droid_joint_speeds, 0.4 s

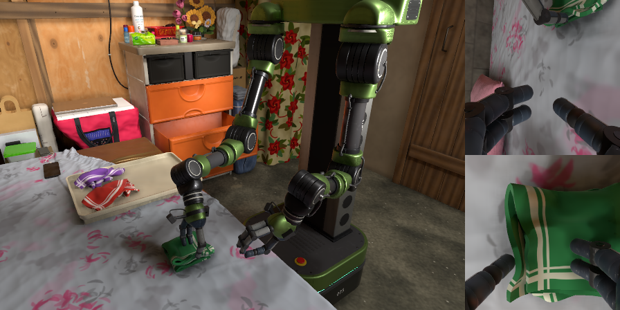R joints -25 26 72 35 -73 111, 605 87 520, 14 3 -99, -4 -100 -4, 56, tips 0 -37 146, 12 36 147, -12 36 146. L joints 19 -6 120 17 -101 -28, 531 267 601, 81 -29 -51, -53 2 -85, 21, tips 0 20 145, 12 -18 147, -12 -18 147. Torso joints 309. Base. Camera 947 809 1192, -51 -75 -41, -82 57 0

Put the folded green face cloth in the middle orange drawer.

[0.08, -0.07, 0.11, 0.26, 0.02, -0.11, 0.56, 0.000, 0.000, 0.000, 0.000, 0.000, 0.000, 0.000, 0.000, 0.000, 0.00, 0.00, 0.00, 0.00, 0.00, 0.00, 0.84, 0.000, 0.000, 0.000, 0.000, 0.000, 0.000, 0.000, 0.000, 0.000, 0.000, 0.000, 0.000, 0.000]
